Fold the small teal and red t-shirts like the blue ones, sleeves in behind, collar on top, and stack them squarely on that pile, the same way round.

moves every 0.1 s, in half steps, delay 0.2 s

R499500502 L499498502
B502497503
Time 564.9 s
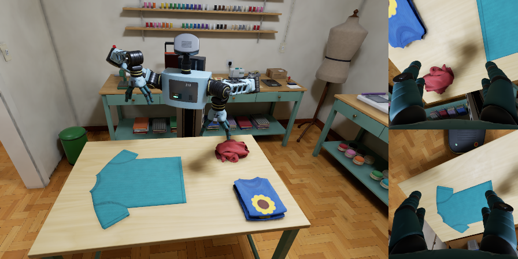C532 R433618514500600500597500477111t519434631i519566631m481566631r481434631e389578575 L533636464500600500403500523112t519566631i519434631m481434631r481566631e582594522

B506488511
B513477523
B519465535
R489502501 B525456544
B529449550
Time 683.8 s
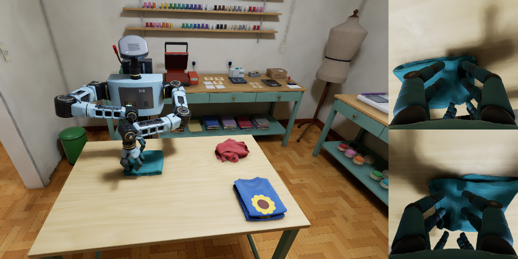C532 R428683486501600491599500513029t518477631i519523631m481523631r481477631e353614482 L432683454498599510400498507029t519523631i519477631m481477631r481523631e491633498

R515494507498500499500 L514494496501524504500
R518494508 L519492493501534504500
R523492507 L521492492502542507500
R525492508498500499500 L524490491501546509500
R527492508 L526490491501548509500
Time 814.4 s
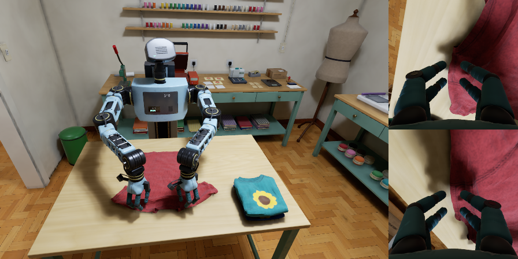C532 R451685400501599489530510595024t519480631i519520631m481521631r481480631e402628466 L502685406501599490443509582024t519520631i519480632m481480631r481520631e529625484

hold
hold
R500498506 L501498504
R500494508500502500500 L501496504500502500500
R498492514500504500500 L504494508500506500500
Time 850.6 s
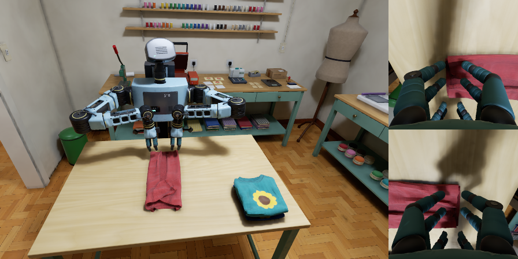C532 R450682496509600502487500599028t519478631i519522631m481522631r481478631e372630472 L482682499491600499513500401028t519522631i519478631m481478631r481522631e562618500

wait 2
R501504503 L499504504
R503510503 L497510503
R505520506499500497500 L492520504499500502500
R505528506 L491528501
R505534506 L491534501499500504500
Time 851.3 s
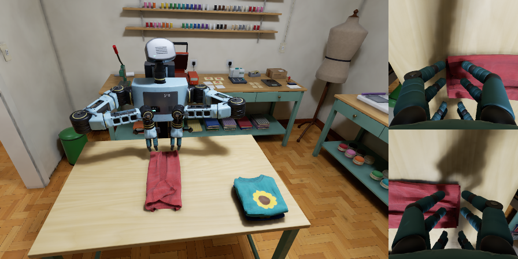C532 R450683496509600502487500599028t519478631i519522631m481522631r481478631e373630472 L481683500491600499513500401028t519522631i519478631m481478631r481522631e562618500

R503536505501500498500 L493536502
R501536503501500498500 L496536501
R499536502 L497536503
R500530500 L499530502
R499522502 L499522502
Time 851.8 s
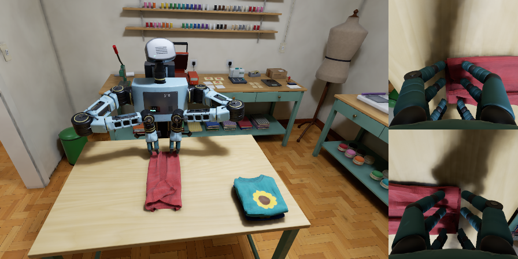C532 R451690496511599502487500599028t519478631i519522631m481522631r481478631e373634472 L480690499489599499513500401028t519522631i519478631m481478631r481522631e561622499

R499512502 L499512502
hold
R499508502m500499500 Li500501500
Rt500506499i500490497m500488497r500511497 Lt500494498i500512496m500511497r500488496
Rt500513496i500479492m500478491r500521492 Lt500486496i500524491m500523492r500477491
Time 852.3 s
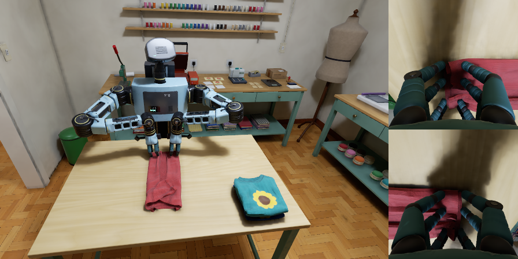C532 R451693496511599501487501599028t519478631i519522631m481522631r481478631e373636473 L480693499489599498513499401028t519522630i519478631m481478631r481522631e560624499

Rt500518493i500472487m500472486r500528487 Lt500480493i500531485m500530486r500469485
Rt500515495i500478490m500478489r500522490 Lt500481493i500526486m500526486r500474486
Rt500508498i500490497m500487495r500513495 Lt500489496i500515493m500517492r500483492
Rt500503500i500496500m500492498r500507498 Lt500494499i500508498m500510497r500490497
Rt500505499i500493498m500490496r500510496
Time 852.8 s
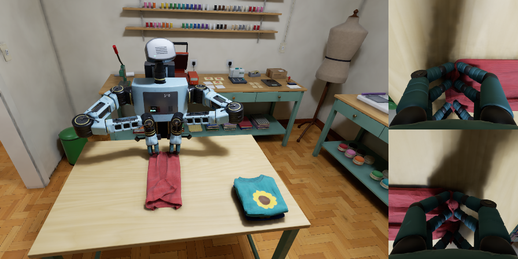C532 R451694496511599501487501599001t518489627i519506625m481508627r481491627e373636473 L480694499489599498513499401001t519512627i519494626m481492627r481508626e560625498

Rt500505500i500495499m500492497r500508498 Lt500494499i500507498m500509497r500491497
Rt500509497i500489495m500486493r500514494 Lt500490497i500512494m500515493r500486493
Rt500509497 Li500511495m500514494r500486494
Rt500515493i500480489m500477487r500523487 Lt500484493i500520488m500522487r500478487
Li500521488m500523487r500477487
Rt500520490i500474483m500470480r500529481 Lt500479489i500527481m500529480r500471480
Rt500521489i500472481m500468478r500531479 Lt500478489i500528480m500531479r500470479
Ri500472480r500531478 Lt500478488m500531478r500469478
hold
Rm500468477r500532478 Li500529479
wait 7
R500494500 L500496500
R502486494 L501486498e504484501
R502470488 L501472490
R502456482t500521488 L503458484
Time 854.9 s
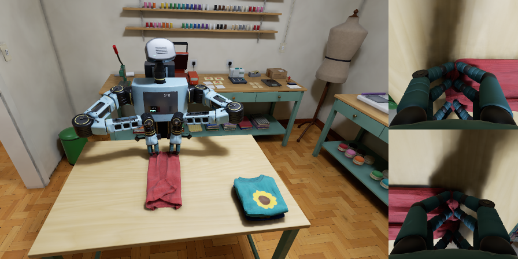C532 R451694496511599501487500599000t518490628i519506627m481508628r481492628e373636473 L480694499489599498513500401001t519511628i519495627m481492628r481507628e560624499

R502448480i500471480 L502448482
R502446480 L502446480
R504446480 L502444480
R502446480 L502446480
R503454482 L503454484
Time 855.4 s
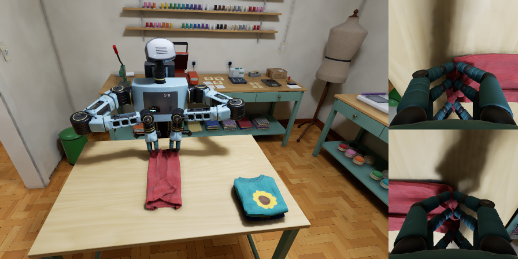C532 R452685492511599502487500599000t518490628i519506627m481508628r481492628e372632472 L480685496489599498513500401000t518511628i519495627m481492628r481507628e561619500

R502466488 L502466488
R500480494
L501492498
hold
hold
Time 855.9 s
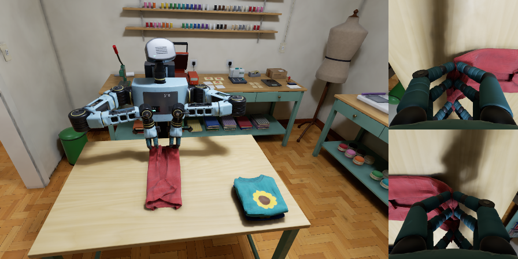C532 R452677489511599501487500599000t518490628i519506627m481508628r481492628e372627472 L481677493489599498513500401000t518511628i519495627m481492628r481507628e562615501

hold
hold
hold
L501500503
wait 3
R501496498 L501494498
R502490494 L500488494
R502478486 L500478485502500501500
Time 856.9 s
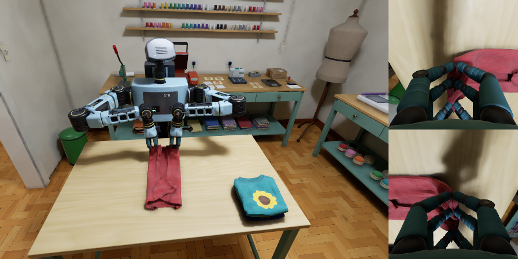C532 R452676489511599502487500599000t518490628i519506627m481508628r481492628e372627472 L481677492489599498513500401000t518511628i519495627m481492628r481507628e562615501

R503468478502500501500 L503468478
R503456465 L504456466504500501500
R504448455504500501500e501470498 L506448456
R507442444504500499500 L505442443504500499500
R508442433506500500500 L506442433504500499500
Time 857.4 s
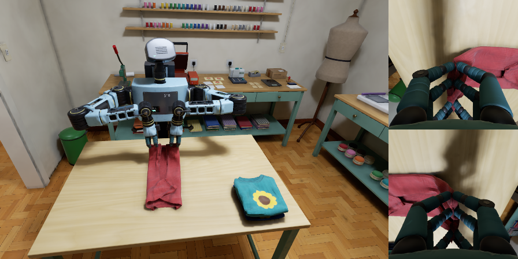C532 R453671484511599503487499599000t518490628i519506627m481508628r481492628e372625472 L481671488488599500513502401000t518511628i519495627m481492628r481507628e563614501

R509448425506500500500 L509450425506500500500e485482489
R508460421506500502500 L508460421506500502500e481488486
R509468419506500502500 L509470417506500502500e478490483
R510476415506500502500 L510476415506500502500
R509480411506500500500 L509480413
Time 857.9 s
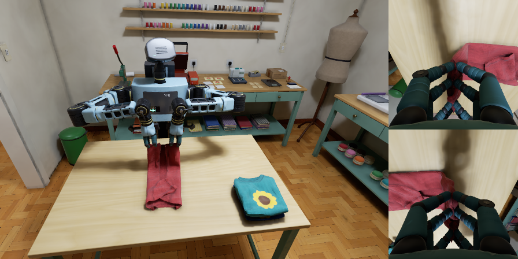C532 R454660469510599508487494599000t518490628i519506627m481508629r481492628e373620471 L483660473488599505513506401000t518511628i519495627m481492628r481507628e560610500

R509486411 L509486411504500501500
R507492410502500501500 L510492409
R509500411 L509500411
R509512411 L511510411e457504472
R509524413 L511524413e453506470
